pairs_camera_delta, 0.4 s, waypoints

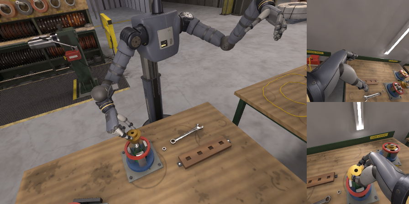R -95 132 643, 73 57 37, -11 64 -76, 20, tips 16 23 124, 14 71 125, 6 45 63, -10 43 56, -22 41 51. L 451 -296 623, -60 80 6, -55 -46 69, 96, tips 15 12 123, 21 -106 124, 4 -106 125, -13 -107 122, -28 -104 102. Camera 722, -10 -77 -63

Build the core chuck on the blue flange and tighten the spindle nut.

R: position x=+2 y=+18 z=+16 rotation rx=-0.3 ry=+0.2 rz=+0.0 grip=-15 thumb thumb_x=+4 thumb_y=+32 thumb_z=-11 index index_x=+6 index_y=-33 index_z=-12 middle middle_x=+0 middle_y=+0 middle_z=+0 ring ring_x=+0 ring_y=-1 ring_z=+0 little little_x=+1 little_y=-1 little_z=+1 | L: position x=+0 y=-2 z=+1 rotation rx=-0.1 ry=+0.0 rz=+0.0
